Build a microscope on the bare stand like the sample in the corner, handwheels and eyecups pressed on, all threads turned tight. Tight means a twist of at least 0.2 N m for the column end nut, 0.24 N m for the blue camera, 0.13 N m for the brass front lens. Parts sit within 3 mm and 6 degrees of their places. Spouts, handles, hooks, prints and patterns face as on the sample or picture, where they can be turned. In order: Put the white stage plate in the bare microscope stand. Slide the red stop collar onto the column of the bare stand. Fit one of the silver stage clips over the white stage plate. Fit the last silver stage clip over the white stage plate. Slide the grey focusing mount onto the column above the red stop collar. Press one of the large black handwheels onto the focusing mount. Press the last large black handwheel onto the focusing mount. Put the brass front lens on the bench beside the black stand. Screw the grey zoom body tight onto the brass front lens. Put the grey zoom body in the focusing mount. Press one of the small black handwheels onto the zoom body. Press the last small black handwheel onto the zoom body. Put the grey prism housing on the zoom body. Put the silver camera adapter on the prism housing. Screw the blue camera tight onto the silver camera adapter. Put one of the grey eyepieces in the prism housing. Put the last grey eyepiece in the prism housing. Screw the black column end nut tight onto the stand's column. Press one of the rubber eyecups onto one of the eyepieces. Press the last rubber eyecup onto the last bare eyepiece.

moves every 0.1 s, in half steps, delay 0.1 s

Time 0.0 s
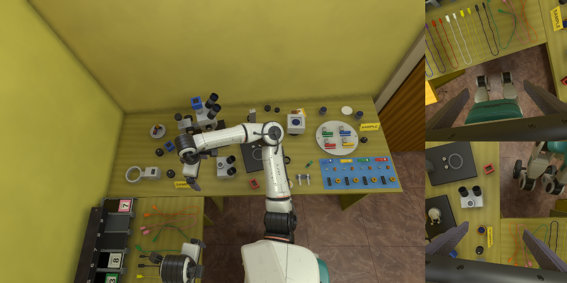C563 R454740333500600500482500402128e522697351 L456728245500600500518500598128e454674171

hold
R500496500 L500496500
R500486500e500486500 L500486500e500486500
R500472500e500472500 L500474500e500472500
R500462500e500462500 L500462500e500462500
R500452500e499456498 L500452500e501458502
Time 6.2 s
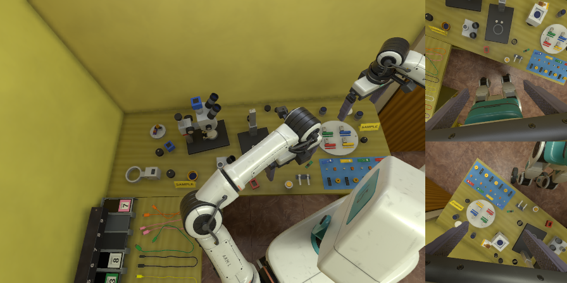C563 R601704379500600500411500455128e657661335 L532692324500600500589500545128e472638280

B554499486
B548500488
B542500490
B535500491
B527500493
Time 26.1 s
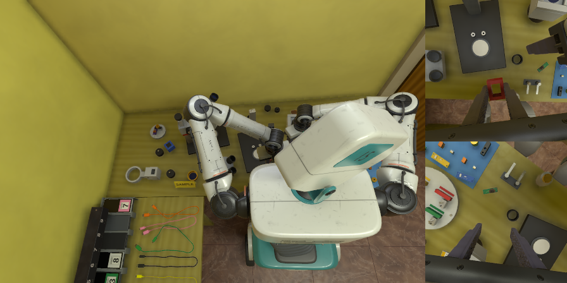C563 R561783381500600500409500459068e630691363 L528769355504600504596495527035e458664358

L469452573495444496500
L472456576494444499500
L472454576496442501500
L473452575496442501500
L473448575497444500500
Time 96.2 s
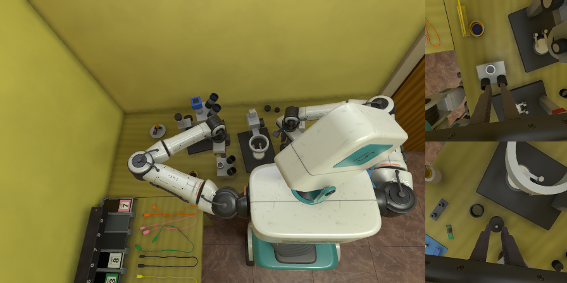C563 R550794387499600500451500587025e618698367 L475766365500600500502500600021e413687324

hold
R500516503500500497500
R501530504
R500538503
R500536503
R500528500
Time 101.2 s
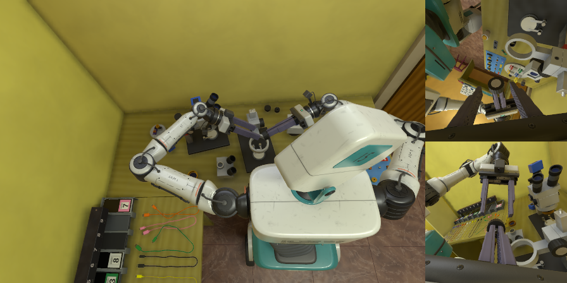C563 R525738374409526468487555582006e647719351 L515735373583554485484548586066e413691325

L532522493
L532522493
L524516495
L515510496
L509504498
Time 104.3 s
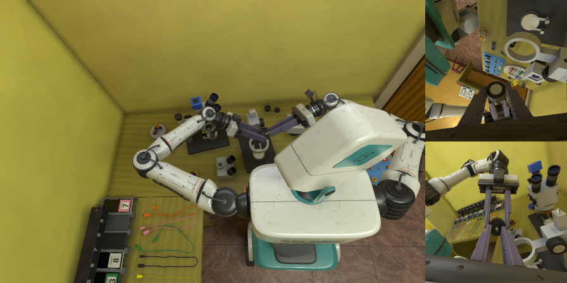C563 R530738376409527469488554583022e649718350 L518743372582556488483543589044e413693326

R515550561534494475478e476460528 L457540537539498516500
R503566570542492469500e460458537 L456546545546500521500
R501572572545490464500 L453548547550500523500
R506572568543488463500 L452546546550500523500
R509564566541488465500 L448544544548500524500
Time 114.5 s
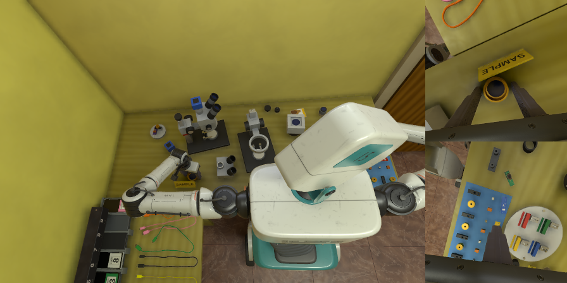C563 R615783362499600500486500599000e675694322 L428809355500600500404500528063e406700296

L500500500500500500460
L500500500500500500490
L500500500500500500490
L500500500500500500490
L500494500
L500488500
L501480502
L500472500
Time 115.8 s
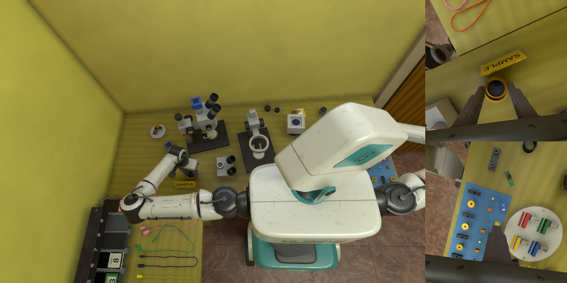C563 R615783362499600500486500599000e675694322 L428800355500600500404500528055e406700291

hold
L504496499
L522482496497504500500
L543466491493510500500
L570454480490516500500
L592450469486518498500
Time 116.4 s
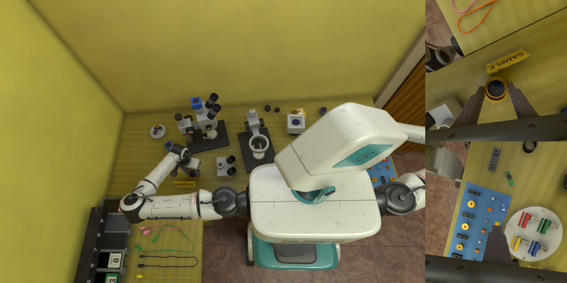C563 R615783362499600500486500599000e675694322 L434795353500600496406501533055e406699293

L606456461485522496500
L613464461484524495500
L619472466484524495500
L622480474484524495500
L624490482488526494500e538490631
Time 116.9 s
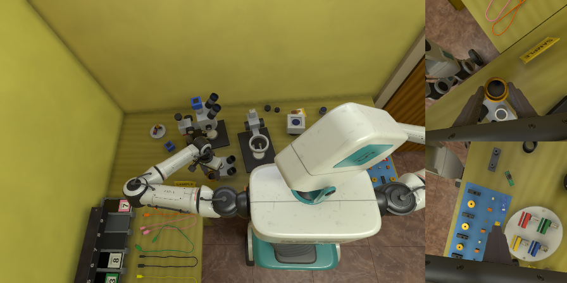C563 R615783362499600500486500599000e675694322 L465784344500598483415509552055e409698314

L626496491494526492500e556490633
L626500501500526493500
L626504508505526494500
L628506517511526494500
L627508523514526495500e614508602
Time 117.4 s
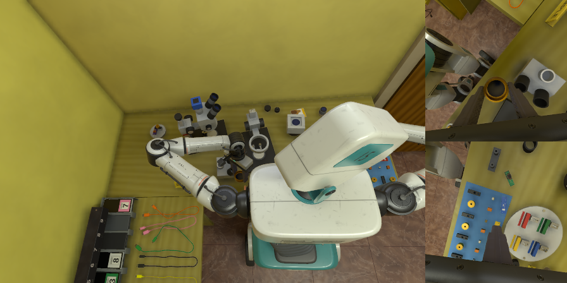C563 R615783362499600500486500599000e674694322 L499784343499598481431513572055e431698350

L625510531514528495500e617504587
L622510544515528494500
L614508560514528495500
R500498500 L603510575512528496500
L591516592509526496500
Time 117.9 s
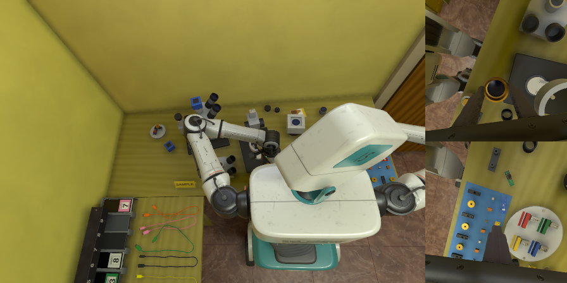C563 R615783362499600500486500599000e675694322 L531786354498600493453505588055e463700367

L575524604508524497500
L558534609508522497500
L547544607508520497500
L531556589506516498500
L517562567504510499500
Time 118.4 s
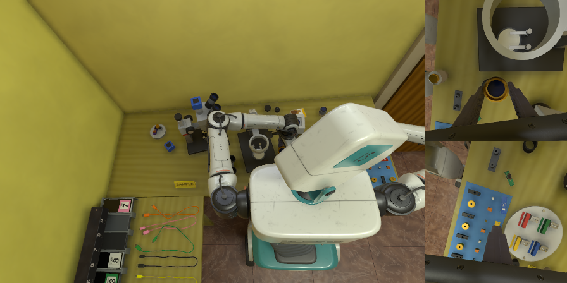C563 R615783362499600500486500599000e675694322 L549795380499600498473502596055e480707370

L507558540504506499500
L500550517503502498500
L496530505
hold
L497500502
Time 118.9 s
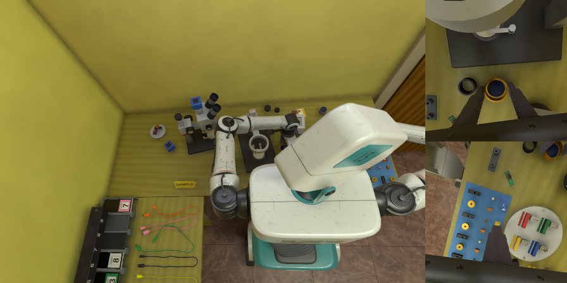C563 R615783362499600500486500599000e675694322 L551807387500600500477500597055e483713369

hold
hold
hold
L500502500
L500506500
L500508500
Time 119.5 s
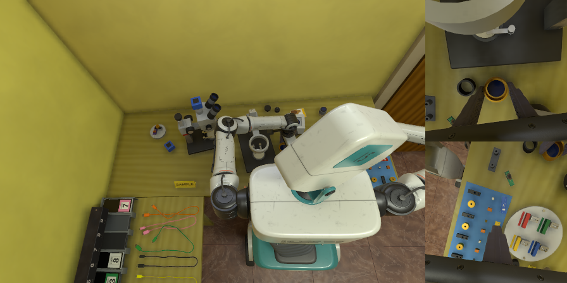C563 R615783362499600500486500599000e675694322 L551808387500600500477500597055e483713369

L500506500
L500506500500498500500
hold
L498504501
hold
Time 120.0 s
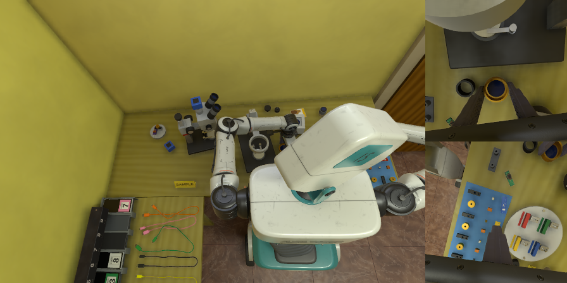C563 R615783362499600500486500599000e675694322 L551809387500600499476501597055e483714368

hold
L500500500
hold
hold
hold
L500500500500500500513
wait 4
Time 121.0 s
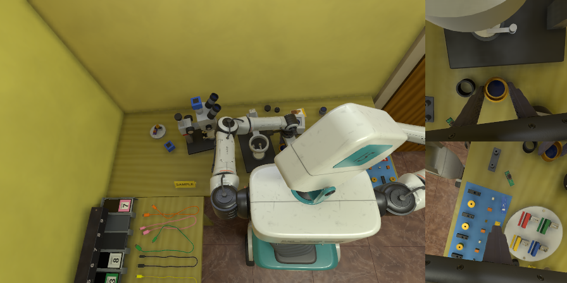C563 R615783362499600500486500599000e675694322 L551809387500600500476500597068e483714368

hold
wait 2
R486496515500488500540 L498476501
R469490533500474500540 L496448501
R453486550502462499540 L483420498
R443484560502454499540 L471404491
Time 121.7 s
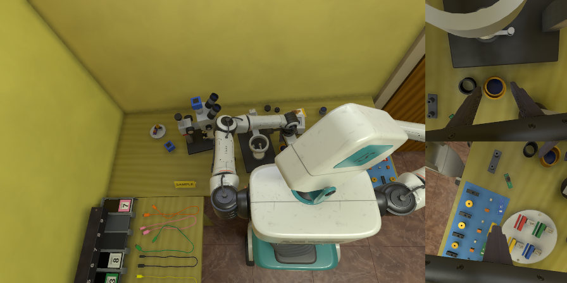C563 R610782367500600500473500596000e670693331 L550801387500600500476500597068e479708369

R435480566500448500540 L457396489
R431478571500444500540 L449394488
R429478575500444500540 L441396484
R429478575500444500540e426486565 L432400483498502501500
R428476574503444500500 L421412484
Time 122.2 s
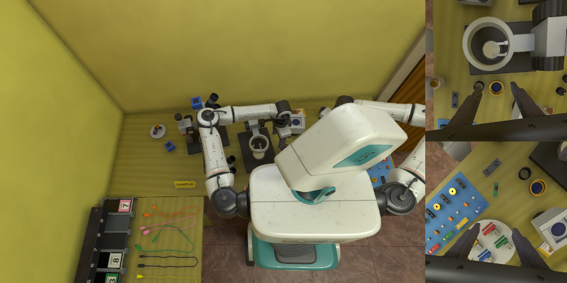C563 R592776386500600499429501571095e651690351 L536773384500600500476500597068e461692367

R426476575503444500500 L408426486
R429480573501444502500 L395444486
R431482571501448502500 L386460485
R439488563503454500500 L383476480e401492431
R450500550503462500500 L381492471498498501500e407498422
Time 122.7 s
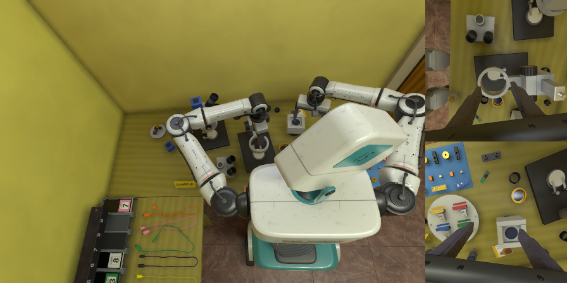C563 R572770406500600499404500527105e630690363 L509756380501600501477500597068e435686352

R469518533503476500500 L388510464
R488530517501490502500 L397526459
R499522506 L413536457
L430538463500500503500
R502500499502500499500 L447534469
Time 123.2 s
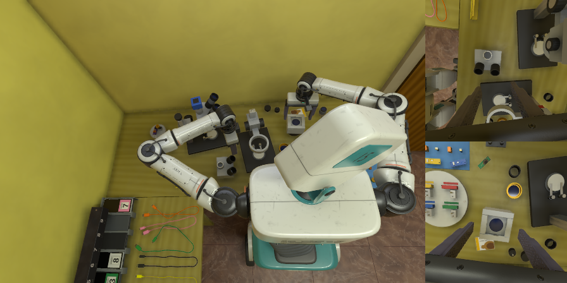C563 R566775412499600500401499511105e624694365 L481761369501600500476500597068e415692330

L463524477
L482512489
L495504496
hold
hold
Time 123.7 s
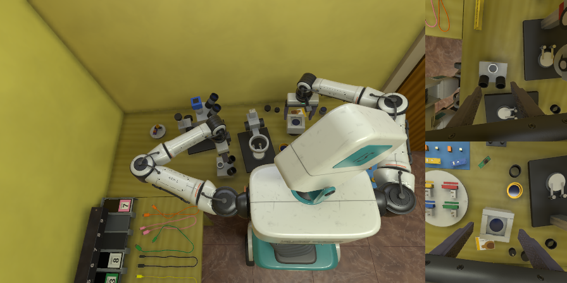C563 R566775412500600500401500511105e624693365 L475765365500600500476500597068e412694324

R498518501
R498536501
R498548501
R500552503
R500550500
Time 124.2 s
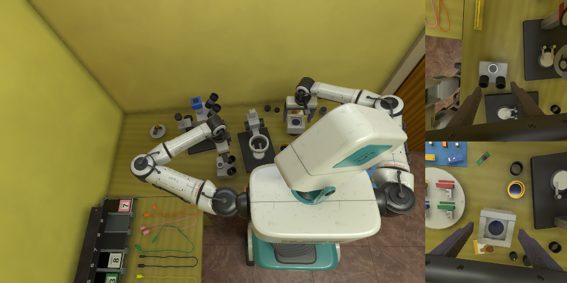C563 R566784412500600500401500511105e622699366 L475765365500600500476500597068e412694324

R500542500
R500532500
R500522500
R500512500
hold
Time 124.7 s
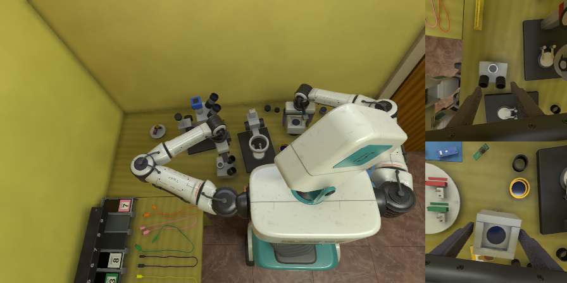C563 R566792412500600500401500511105e621703366 L475765365500600500476500597068e412694324

hold
R500500500500500500460
R500500500500500500460
R500500500500500500460
hold
R500498500500500500460
R500498500500500500460
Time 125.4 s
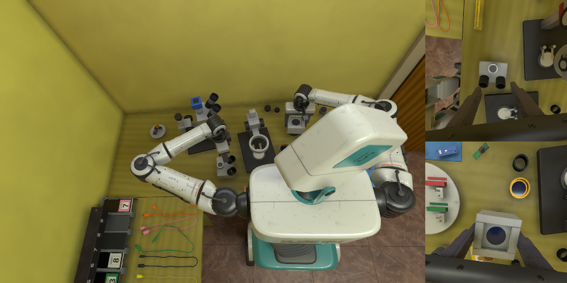C563 R566792412500600500401500511083e621703366 L475765365500600500476500597068e412694324

R500498500500500500490
R500494500500500500490
R500488500500500500490
R498476501
R498466501
R500458500
R500460500
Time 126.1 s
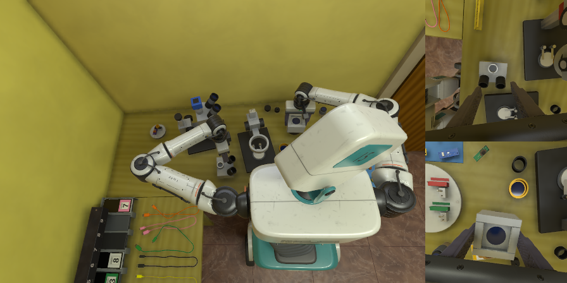C563 R566787412500600500401500511083e622700366 L475765365500600500476500597068e412694324

R500474500
hold
hold
hold
R488488491500488500500e495490504
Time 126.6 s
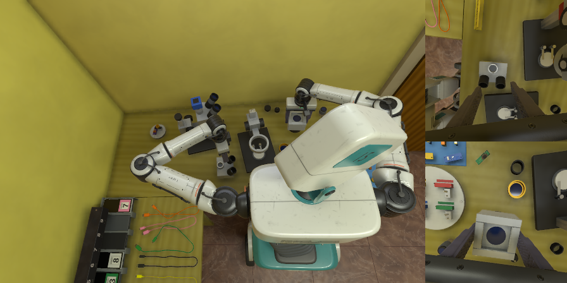C563 R566783412500600500401500511083e623698366 L475765365500600500476500597068e412694324

R475474484500474500500e490482503
R464462475500460500500e484476505
R456456468497450500500
R451458464499444498500
R447468462500440500500
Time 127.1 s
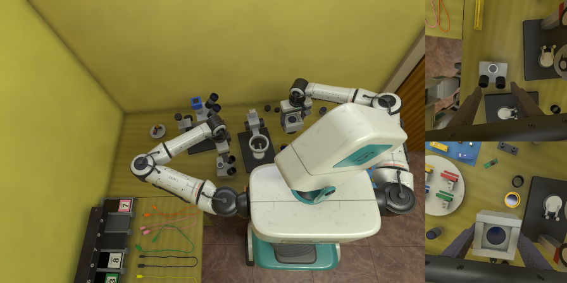C563 R556774405501600499404501472083e618693366 L475765365500600500476500597068e412694324

R450496463500440500500
R452522466498444501500
R451532474498450501500
R448526484501458502500
R455524493501472502500
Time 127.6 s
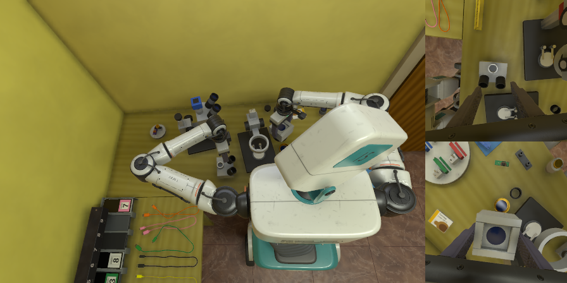C563 R542779397500600499430500429083e609696368 L475765365500600500476500597068e412694324

R470524500500486500500
R487514502500494500500
R496502501
hold
hold
R516498485
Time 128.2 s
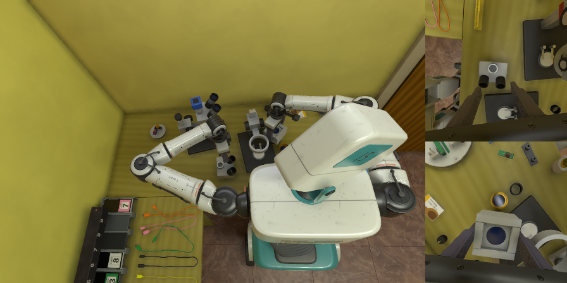C563 R538783397500600500435500424083e605699368 L475765365500600500476500597068e412694324

R533500471
R539500466501500502500
R538500467
R538502467
R536502468
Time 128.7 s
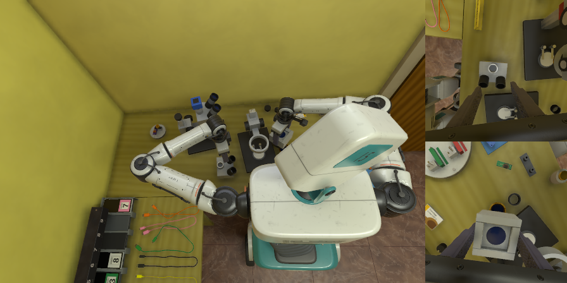C563 R548784389499600501435500424083e617697367 L475765365500600500476500597068e412694324

R523508480
R508514494
R500514500
R498510501
R499508498
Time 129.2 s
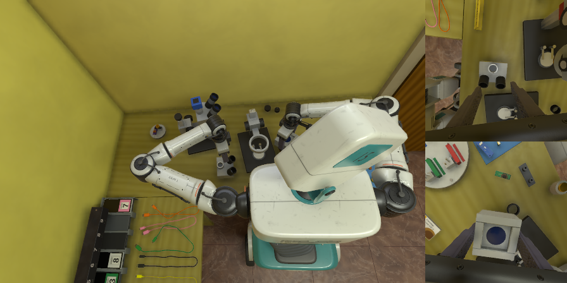C563 R551787387500600500435500424083e620699366 L475766365500600500476500597068e412694324

R500506500
R500506500
R500508500
R500508500
R500506500
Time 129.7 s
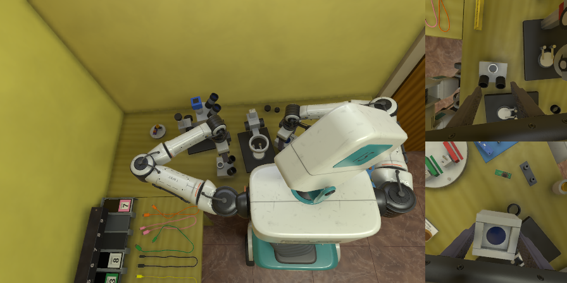C563 R551790387500600500435500424083e620700366 L475765365500600500476500597068e412694324

R499502498
R499502498
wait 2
R500504500500548500500e500496500
R500504500500596500500
R500504500500612500500
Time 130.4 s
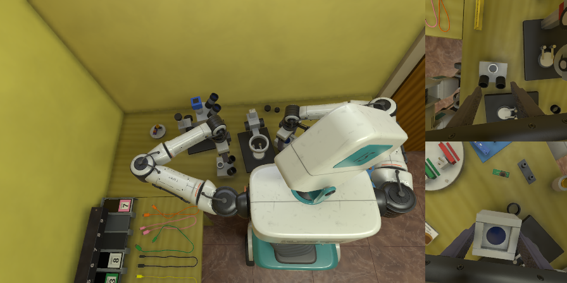C563 R551790387500600500418500442083e619700366 L475765365500600500476500597068e412693324

R500504500500614500500
R500504500500614500500
R500504500500614500500
R503504500500614500500
R503504500500616500500e500502500
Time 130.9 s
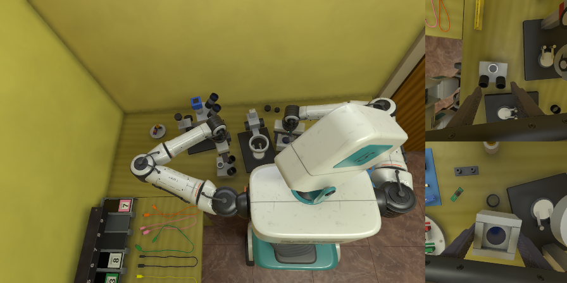C563 R550790387500600500410500544083e620701366 L475765365500600500476500597068e412693324

R503504500500616500500
R503504500500614500500
R503504500500614500500
R503504500500614500500
R502504499500614500500e500504500
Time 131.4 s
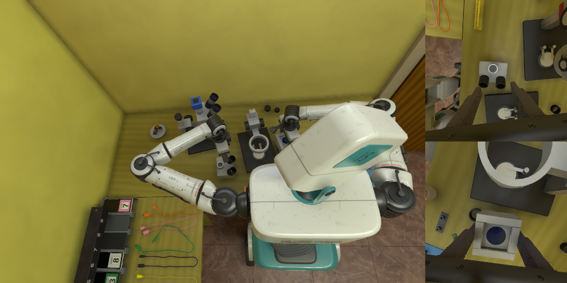C563 R550790387500600500496500600083e620702366 L475765365500600500476500597068e412693324

R502504499500614500500
R502504499499614498500
R502504499499614498500
R502504499500614500500e500502500
R502504499500614500500
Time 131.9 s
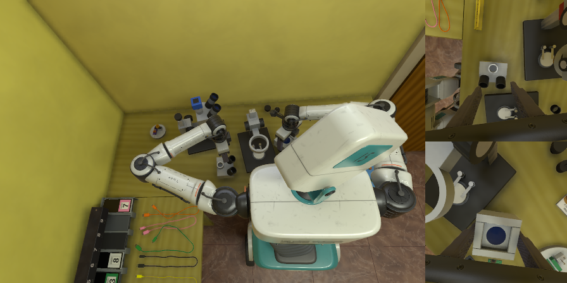C563 R550790387500600500586500551083e620703366 L475765365500600500476500597068e412694324

R502504499499614498500
R502504499500614500500
R502504499500614500500
R502504499498616501500
R500500500498616501500e500502500
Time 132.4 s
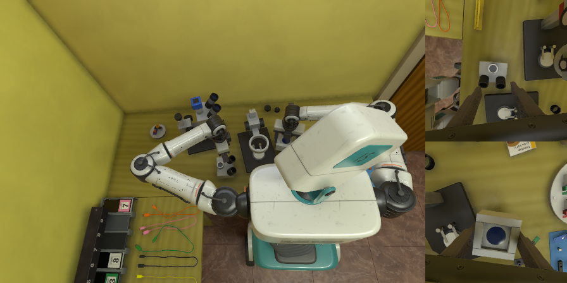C563 R550790386500600500586500449083e621705366 L475765365500600500476500597068e412694324

R500498500500606500500
R500496500500566500500
hold
hold
hold
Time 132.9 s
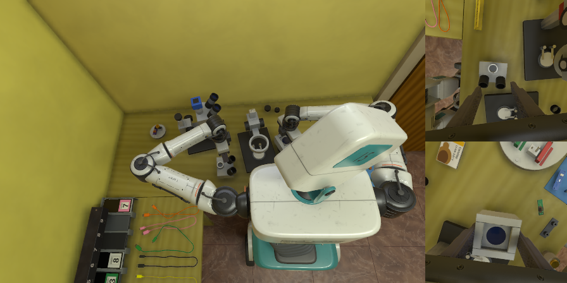C563 R551790386500600500540500408083e621705366 L475765365500600500476500597068e412694324

R500500500500500500540
R500500500500500500540
R500500500500500500540
R500500500500500500540
R500500500500500500529
hold
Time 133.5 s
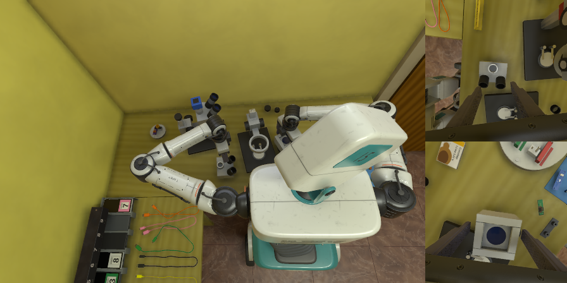C563 R550790386500600500540500408123e621705366 L475765365500600500476500597068e412694324

hold
hold
R500500497500474500500
R500500497500430500500
R500500500500400500500
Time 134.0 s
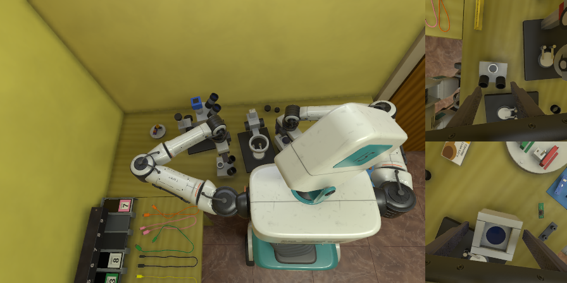C563 R551790386500600500561500421127e621704366 L475765365500600500476500597068e412694324

R500500500500390500500
R500500500500386500500
R500500500500386500500
R501500502500388500500
R501500502500388500500
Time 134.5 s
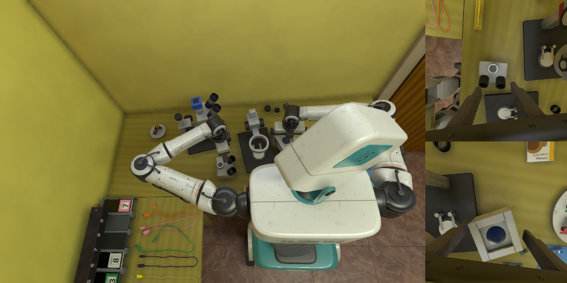C563 R551790386500600500599500515127e620704366 L475765365500600500476500597068e412694324

R500500500500388500500e498488501
R500500500500388500500
R500500500500388500500
R500498500500388500500
R500500500500386500500
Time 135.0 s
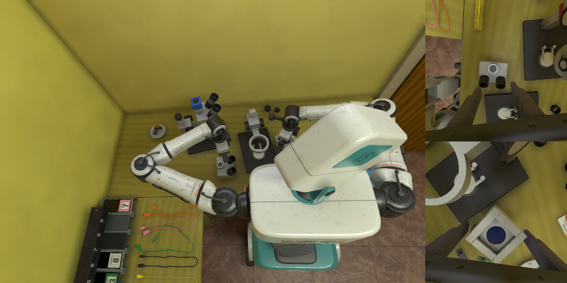C563 R551790386501600500535500594127e620702366 L475765365500600500476500597068e412694324

R500500500500386500500
R498500501500388500500
R498500501500388500500
R500500500500388500500
R500500500500388500500
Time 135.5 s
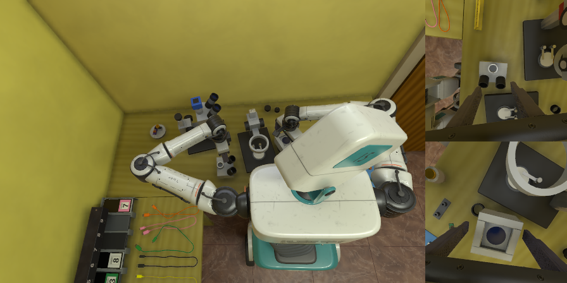C563 R550790386500600501434499575127e620702366 L475765365500600500476500597068e412694324

R500500500500388500500
R500500500499388498500e494490502
R500500500499388498500
R500500500500388500500
R500500500501414502460
